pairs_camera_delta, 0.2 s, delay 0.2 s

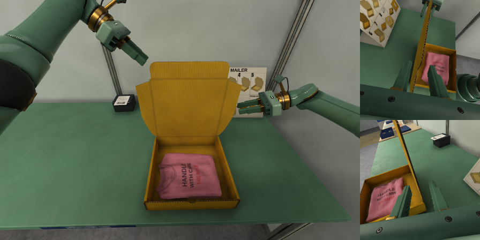R 247 -48 560, -92 16 37, 20 -61 77, 35. L -119 -194 442, 71 55 44, 2 61 -79, 32. Base. Head 0 38. Camera 527, 0 -79 -61

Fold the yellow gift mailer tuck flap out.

R: position x=+0 y=+0 z=+0 | L: position x=+24 y=+18 z=+16 grip=-11
